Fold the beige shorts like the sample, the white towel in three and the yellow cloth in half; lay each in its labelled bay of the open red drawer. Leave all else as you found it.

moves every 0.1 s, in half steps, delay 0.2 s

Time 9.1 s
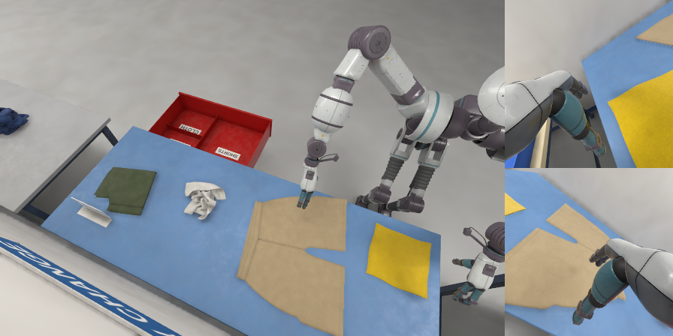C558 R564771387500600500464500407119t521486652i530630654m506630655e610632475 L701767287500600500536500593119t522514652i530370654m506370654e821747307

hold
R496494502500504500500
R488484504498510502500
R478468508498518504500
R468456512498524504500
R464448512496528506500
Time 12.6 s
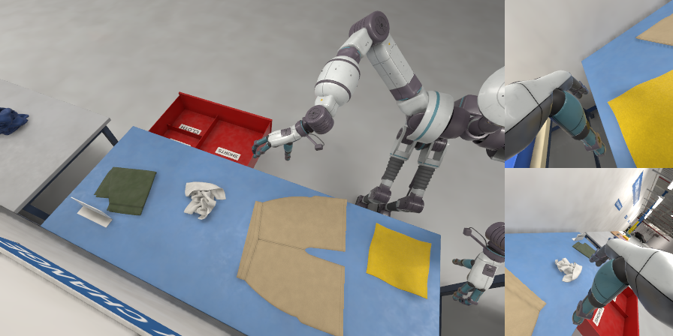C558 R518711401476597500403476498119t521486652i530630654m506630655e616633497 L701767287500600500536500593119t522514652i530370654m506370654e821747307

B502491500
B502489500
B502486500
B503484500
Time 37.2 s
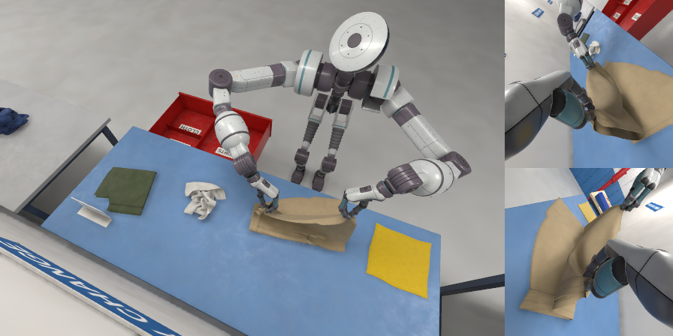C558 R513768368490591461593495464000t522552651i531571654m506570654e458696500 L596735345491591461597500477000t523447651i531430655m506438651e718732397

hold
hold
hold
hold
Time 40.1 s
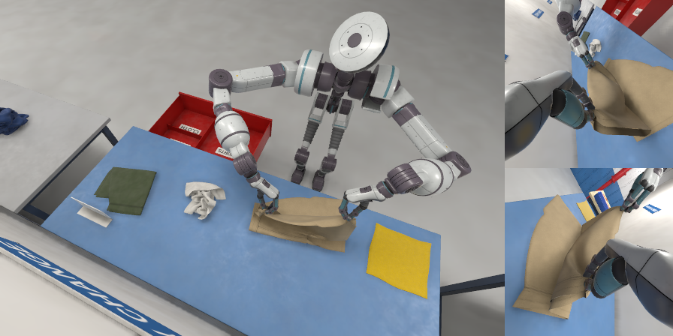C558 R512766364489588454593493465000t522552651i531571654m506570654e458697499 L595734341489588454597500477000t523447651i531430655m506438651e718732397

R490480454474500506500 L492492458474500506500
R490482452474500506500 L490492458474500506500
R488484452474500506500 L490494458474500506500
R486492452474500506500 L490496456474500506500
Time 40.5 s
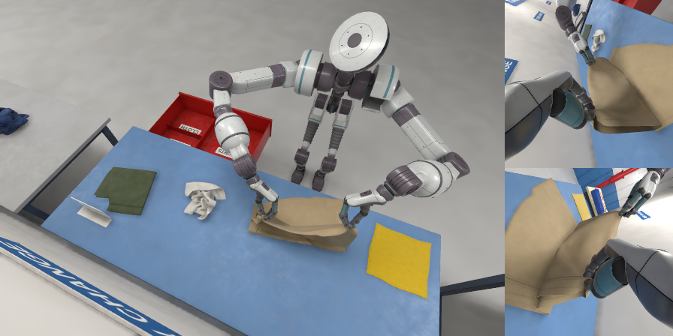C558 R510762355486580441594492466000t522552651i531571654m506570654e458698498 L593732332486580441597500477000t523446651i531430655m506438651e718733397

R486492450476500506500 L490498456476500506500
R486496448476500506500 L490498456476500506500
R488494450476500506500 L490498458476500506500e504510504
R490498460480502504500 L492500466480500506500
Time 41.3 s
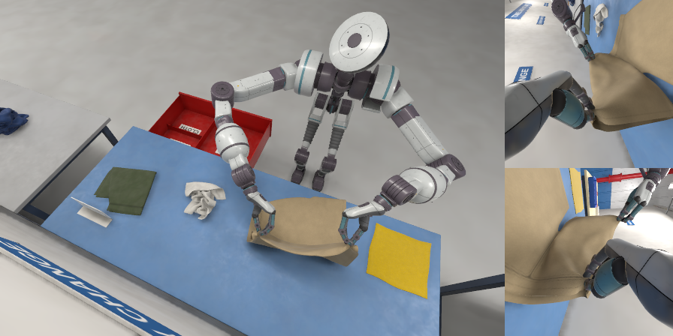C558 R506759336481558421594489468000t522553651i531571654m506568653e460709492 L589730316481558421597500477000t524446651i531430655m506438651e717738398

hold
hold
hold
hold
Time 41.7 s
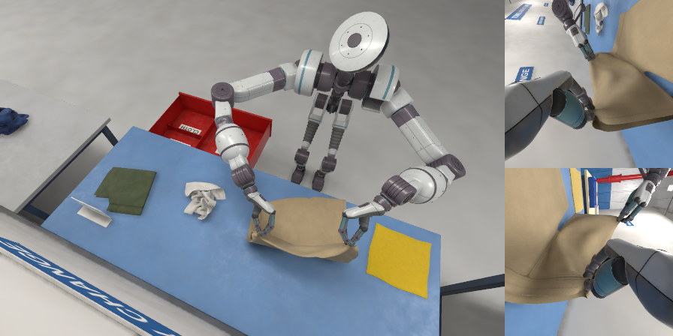C558 R506759336481557420594488469000t522553651i531571654m506568653e460710492 L589730316481558420597500477000t524446651i531430655m506438651e717738398

hold
hold
hold
hold
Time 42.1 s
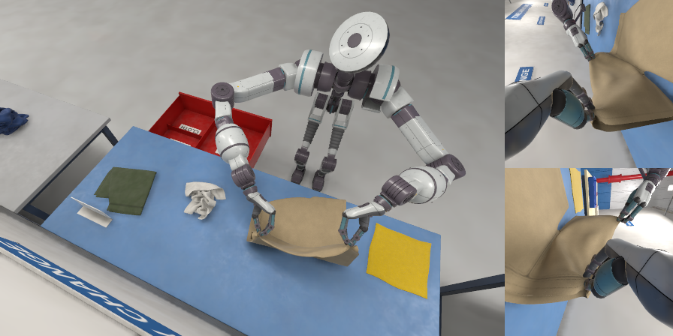C558 R506759336481557420594488469000t522553651i531571654m506568653e460710492 L589730315481558420597500477000t524446651i531430655m506438651e717738398

hold
hold
hold
hold
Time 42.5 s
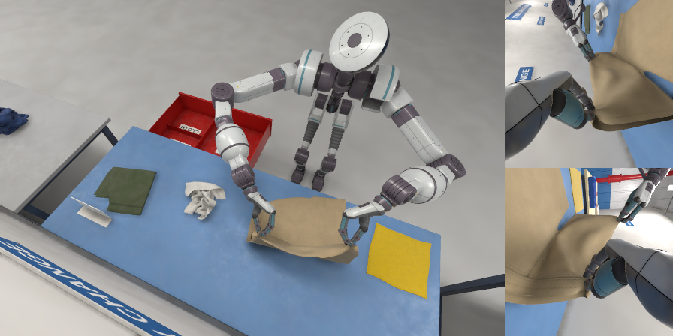C558 R506759336481557420594488469000t522553651i531571654m506568653e460710492 L589730315481558420597500477000t524446651i531430655m506438651e717738398

hold
hold
hold
hold
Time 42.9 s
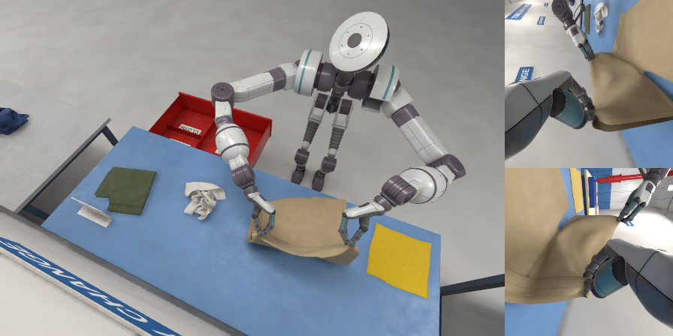C558 R506759336481557420594488469000t522553651i531571654m506568653e460710492 L589730315481558420597500477000t524446651i531430655m506438651e717738398

hold
hold
hold
hold
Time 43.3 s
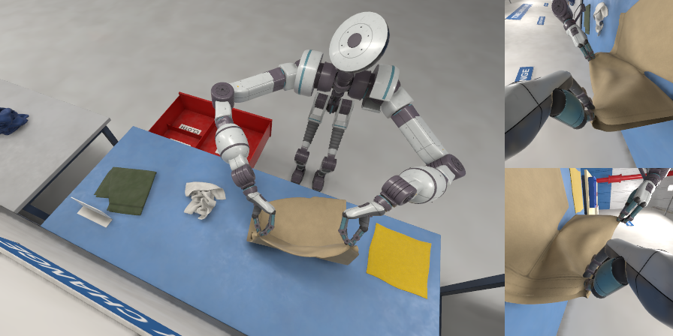C558 R506759336481557420594488469000t522553651i531571654m506568653e460710492 L589730315481558420597500477000t524446651i531430655m506438651e717738398

hold
R502502506496500502500 L502504510496500502500
R504504514492500502500 L506506524492500502500
R506508524488500502500 L510510540486502504500
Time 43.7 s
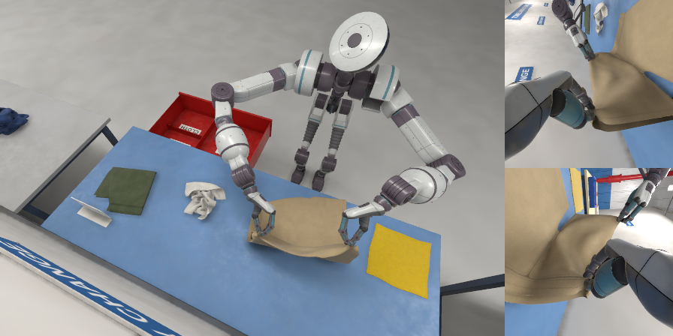C558 R506759336481557420594488469000t522553651i531571654m506568653e460710492 L589730316481557420597500477000t524446651i531430655m506438651e717738398

R506508532486500504500 L512512550482502504500
R508512534484500504500 L514518556480500504500
R508510532484500504500 L514516556480500504500
R508514532484500504500 L514516556482500506500
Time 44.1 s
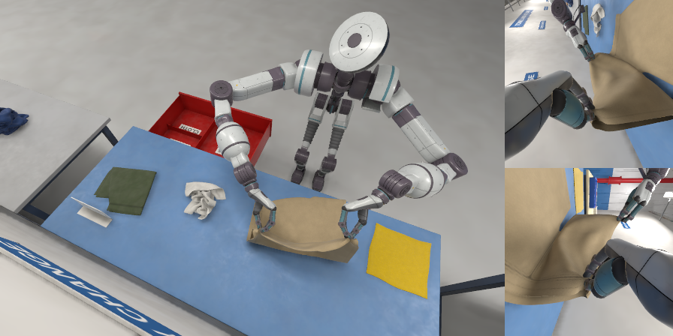C558 R507760341479550416595488470000t522553651i531571654m506568653e458711497 L591732324479548415597500476000t524446651i531430655m506438651e723741402

R506510532482500504500 L512516554482500506500
R508512532484498504500 L514516554480500504500
R508512532484500504500 L512516554480500504500
R508514530484500504500e494482518 L512522552482500504500
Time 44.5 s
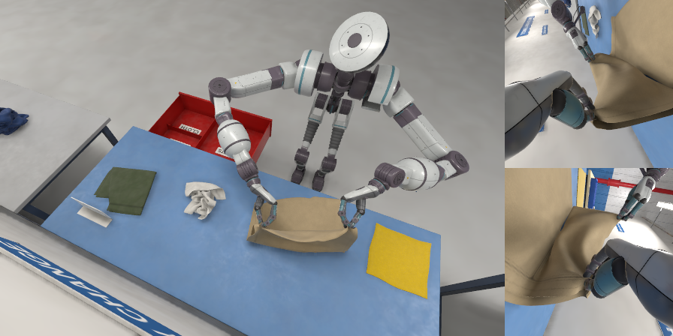C558 R509762348478537410595487472000t522553651i531571654m506568653e455712505 L594735337478534408597500476000t524446651i531430655m506438651e734748411

R508510528484500504500e496480514 L512528550482500504500
R508518526488500504500e498486508 L512532546482500504500
R506518524488500504500e500484502 L510534546482500504500
R506522524488500504500e500484500 L510538544482500504500
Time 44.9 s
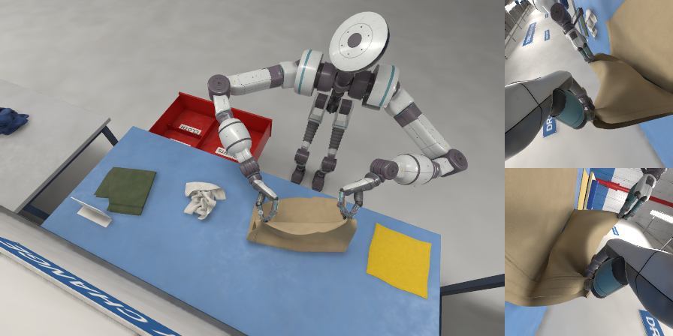C558 R510764354477527406595486473000t522553651i531571654m506568653e454709508 L597740347477521405597500476000t524446651i531430655m506438651e740755419

R504518524488500504500e500488502 L512536544482500504500
R506518524488500502500e500492502 L510536544482500504500
R506516526488500502500e500500502 L510534546482500504500
R506522526490500504500 L510540546482500504500
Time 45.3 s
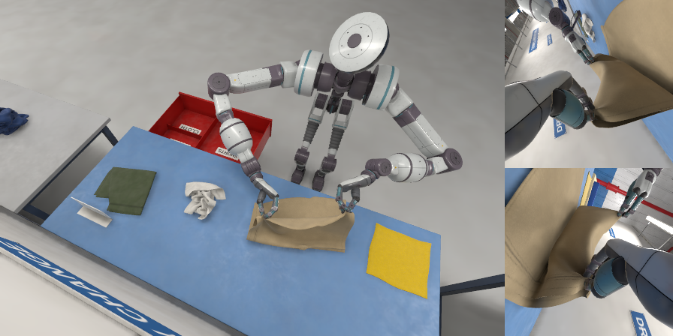C558 R511768359477518404596486474000t522553651i531571654m506568653e454706508 L599746356476508403597500476000t524446651i531429655m506438651e744765429

R504520524490500504500 L510538544484500504500
R506518522496500502500 L510538538488498502500
R506518520502500502500 L510542536492498502500
R506516518506500502500 L508546536494500502500
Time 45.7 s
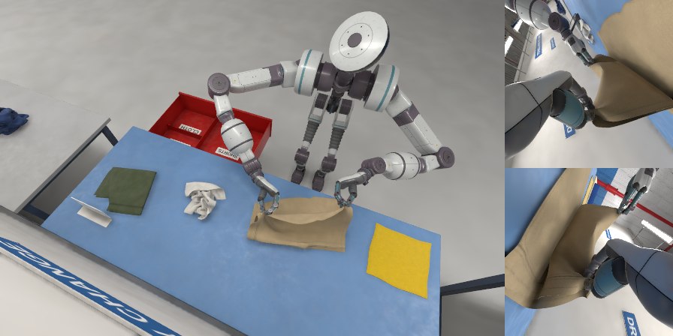C558 R513772364477512403596487475000t522553651i531571654m506568653e454709510 L601754365476497403597499476000t524446651i531429655m506438651e747776441

R504516518508500500500 L508546534
R504518518510498500500 L508546534496500500500
R504518518510498500500 L508544534
R504516518510500502500 L508546534496498502500
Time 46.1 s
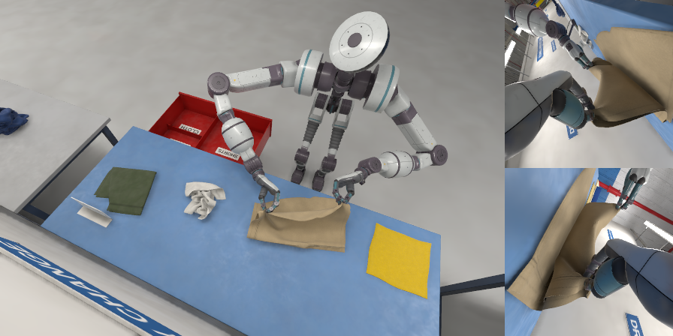C558 R514776368477517404596488475000t522553651i531571654m506568653e453708512 L603763372476494403597500476000t524446651i531429655m506438651e748784452

R504516518510500502500 L508544532
R504518518510500502500 L508548532
R502518516510500500500 L506546530
R502516512510498502500 L506550526504500498500
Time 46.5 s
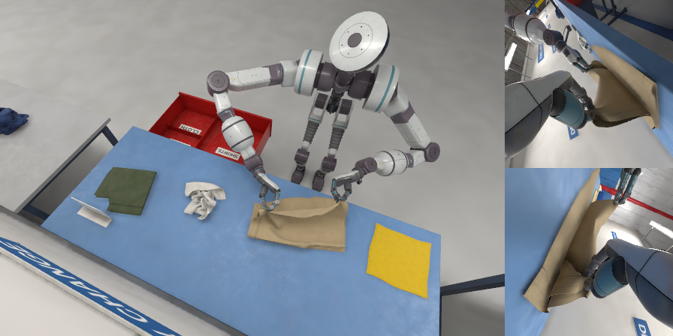C558 R515780372477523405596492475000t522553651i531571654m506568653e453707513 L605773379476492403597500476000t524446651i531429655m506438651e748792465

R502516512510498502500 L506550522506500498500
R502518512512498502500e500500504 L506550520508500498500
R502518512512500502500i498484494 L504548522508500498500e506504524
R500512510508500502500 L504538518508500498500e508502514
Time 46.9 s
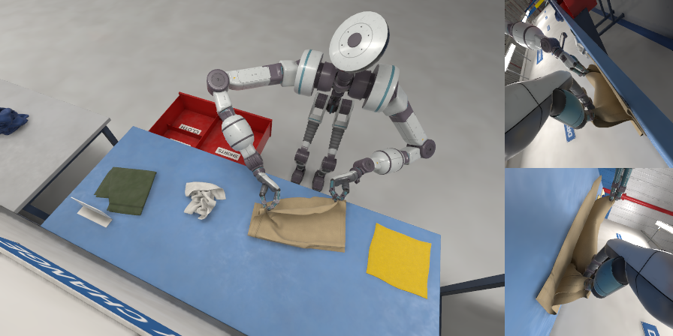C558 R515784374478530407597495475000t522553651i531571654m506568653e453706514 L606783384476496403597500476000t524446651i531429655m506438651e749795474

R500510506506498502500 L504530512e504504512
R500502502504500500500i500483493 L502514506e502500508
Le500500502
hold
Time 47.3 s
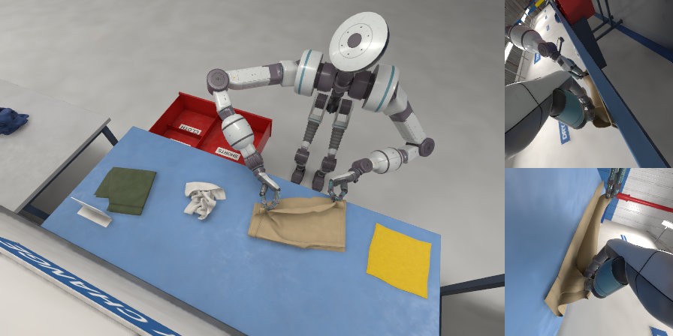C558 R515786376478533408597497476000t521553651i529571654m506568653e453706515 L607789387476499403597500476000t524446651i531429655m506438651e750795477

hold
hold
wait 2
R500502502 L500502502492500502500
R500504506 L500504506484500504500
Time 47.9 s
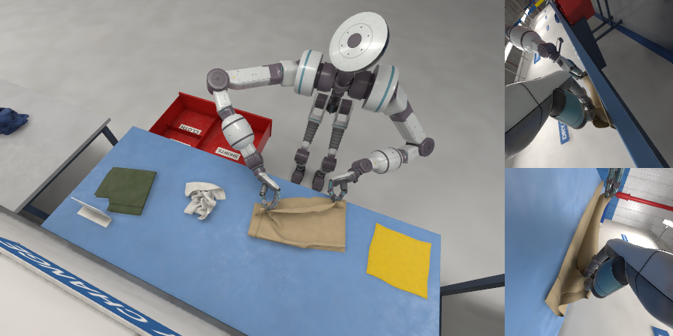C558 R515786376478534409597497475000t522553651i531570654m506568653e453705515 L607790387476500403597500476000t524446651i531429655m506438651e750795477

R500506508502498502500 L502506510480500504500
R500504508 L502504510478500504500
R500504508 L502506508478498506500
R502506508 L502506508480498506500
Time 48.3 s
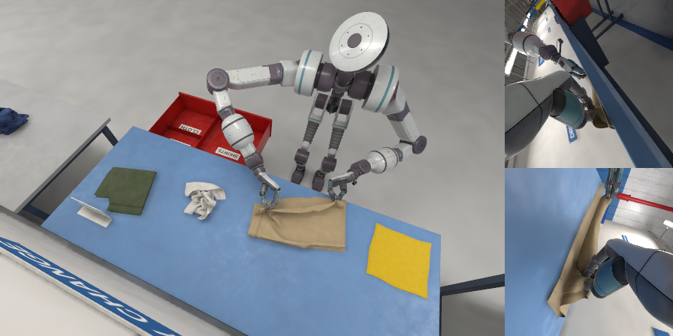C558 R515787377478535409597498476000t522553651i531570654m506568653e452705515 L607790389476486404597499476000t524446651i531429655m506438651e744804491

R500504508502500500500 L502506510480498504500
R500504506 L502504508480500504500
R500502504 L502504504486500504500
L500502502
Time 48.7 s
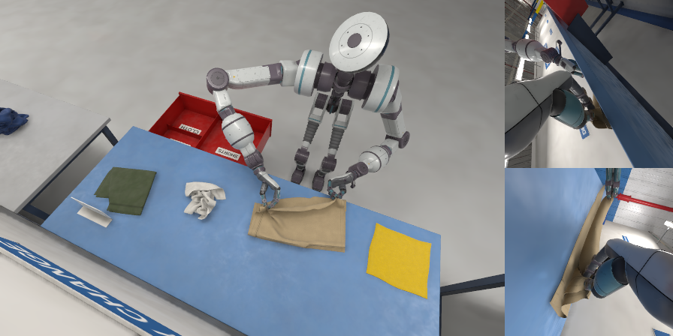C558 R515788379478535409597498476000t522553651i531570654m506568653e452705516 L607790390477472407597499476000t524446651i531429656m506438651e730815511

hold
hold
hold
hold
hold
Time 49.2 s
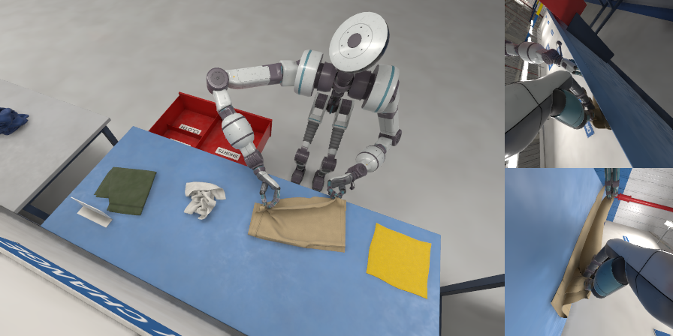C558 R515788379478536409597498476000t522553651i531570654m506568653e452705516 L607791391477469408597500476000t524446651i531429656m506438651e726816515

R500502504m500494498 L502500502t501481492
R500502506t502513496i498488496m500497499 L504500504t500487495i499516494m500498501
R500500508t500501500i499496498m500502500 L504502506t499500500i499506497m500494503
R500500508t500492502i499501500m500505501 L504502506t498508502i499501499m500492504
R502500508t500488502i500504500m500507501 L504502506t498513502i499497499m500489503
R502502506t500490502i500503501m500504501 L504500506500498500500t499510502i499500499m500493502
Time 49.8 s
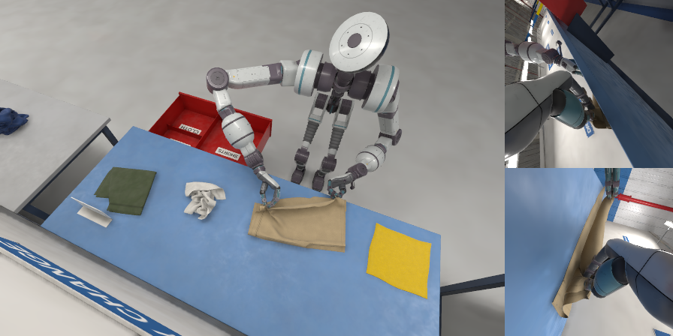C558 R515788380478536409597498476000t521552651i530571654m506569653e452705517 L608791392477469407597500476000t523446651i530429655m506435652e726816516

R500500506t500492501i500505501m500504501 L504500506t499508501i500496499m500493501
R500500508t500498500i500502500m500501500 L506500508t500502500i500498500m500498500
R498498518502500500500t500496500i500504500m500504500 L510500516506500498500t500504500i500495500m500496500
R498498526t500501500i500501500m500501500 L514498522512500496500t500501500i500498501m500499500
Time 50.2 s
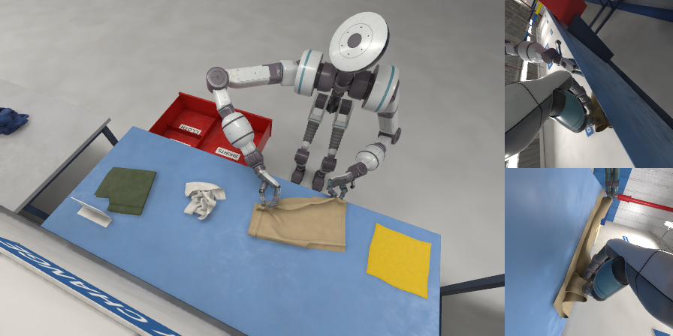C558 R516788382478536409597498476013t521541653i530574655m506574655e452705518 L609791393478470407597500477011t521458653i529428654m506426655e726816518

R498496530502500500500t500497500i500504500m500504500 L518496526516500496500t500504500i500495500m500496500
R498496530t500499500i500501500m500501500 L520496524516500496500t500502500i500498500m500499500
R496494530504500500500t500495500i500504500m500505500 L522498520516500496500t500505500i500495500m500496500
R496492530506500498500t500499500i500501500m500501500 L524498512514500498500t500501500i500499500m500499500
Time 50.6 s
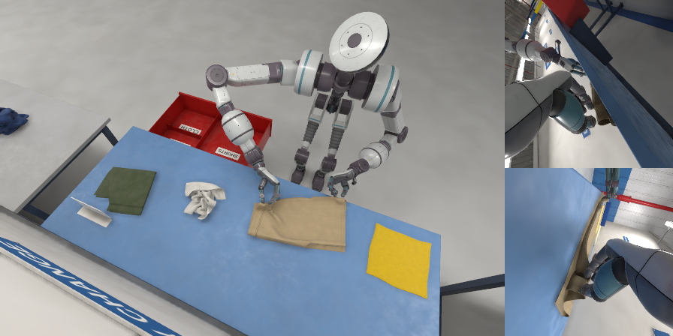C558 R515788387478537410597498476019t521539653i530578655m506578655e451704524 L612791397478478405597499477019t521461653i530422654m506422655e740808514

R496488528508500498500t500496500i500504500m500504500 L526496508512500498500t500504500i500496500m500496500
R496488528508500498500t500499500i500501500m500501500 L528494506512500498500t501501500i500499500m500499500
R498488528508500498500t500495500i500504500m500504500 L530494506512500496500t500505500i500496500m500495500
R498488528508500498500t500499500i500501500m500501500 L530496504512500496500t500501500i500499500m500499500
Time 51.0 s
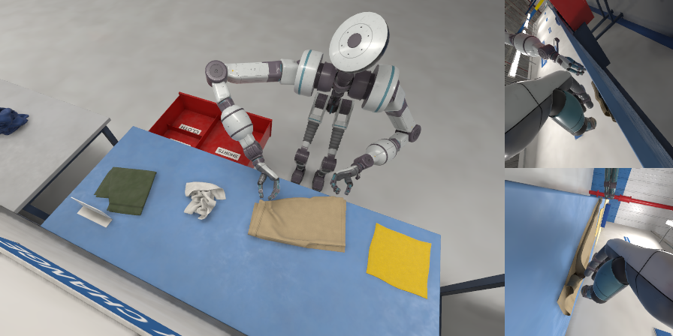C558 R514786393478540411597498476024t521536653i530580655m506580655e450702529 L616791400477487404597499477024t521464653i530420654m506420655e748801510

R498486528508500498500t500496500i500504500m500504500 L530496504512500498500t500504500i500496500m500496500
R496488528508500498500t500499500i500501500m500501500 L530496504512500498500t500501500i500499500m500499500
R496488528508500498500t500496500i500504500m500504500 L528494506510498498500t500504500i500497500m500497500
R496488526508500498500i500502500m500502500 L526496504510498498500i500498500m500498500
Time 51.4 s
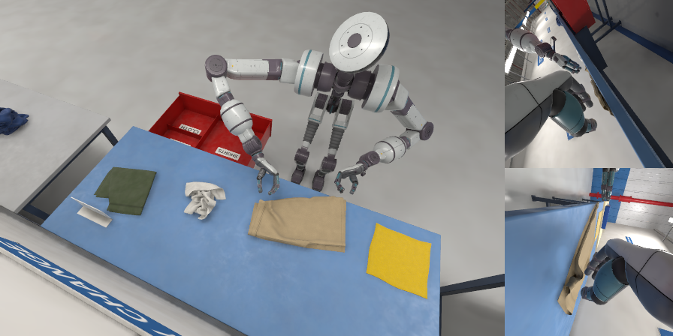C558 R514784400479546414597498476031t521532653i530584655m506584655e450698536 L624790401476497403597500476032t521468653i530416654m506416655e761788504

R498492516 L518498502
L506498500502500498500
R500502500502500500500 L500500500
hold
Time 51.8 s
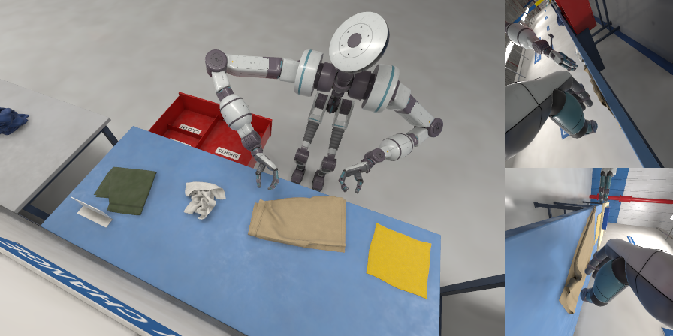C558 R513782404480549415597498476037t521529653i530586655m506587655e450696540 L628790402477503403597500477037t521471653i530414654m506414655e765782503

hold
R500496498504500500500i500501500m500501500 L494492484502500500500i500499500m500499500
R498494496506500500500t501499500 L484484464506500500500t500501500m500498500
R496492490510500498500t500498500i500502500m500502500 L474476440510500500500t500502500i500498500e496488396
